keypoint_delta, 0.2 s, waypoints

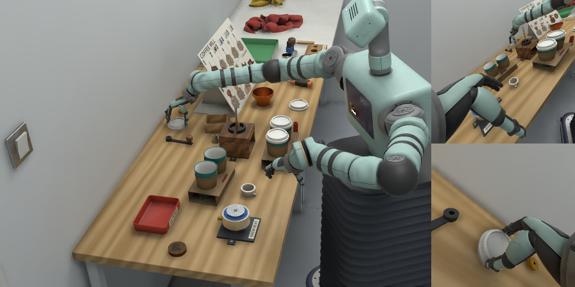R -227 1158 2005, -4 99 -12, -93 0 36, 65, tips 13 5 105, 18 82 106, 3 82 105. L 144 1020 1392, 18 94 29, 84 0 -54, 81, tips 12 11 103, 18 -89 104, 3 -90 105. Base. Camera 1182, -3 54 84, 100 6 0

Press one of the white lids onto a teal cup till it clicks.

R503483492487500505514500494t500512499i500494501m501491500 L500500500501499502499500500t500500500i501499500m500499500 B500499500
